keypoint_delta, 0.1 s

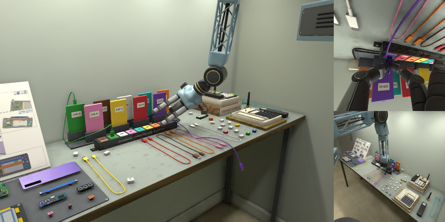R 22 338 1078, -64 69 34, -52 -6 -85, 1, tips 0 -11 176, 30 119 162, 0 13 178, -30 126 155. Base. Camera 1231, 0 29 96, 100 0 0

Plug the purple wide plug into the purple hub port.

R499501500504500507495499493t500496498i500504496m500504499r500501499 B500500500
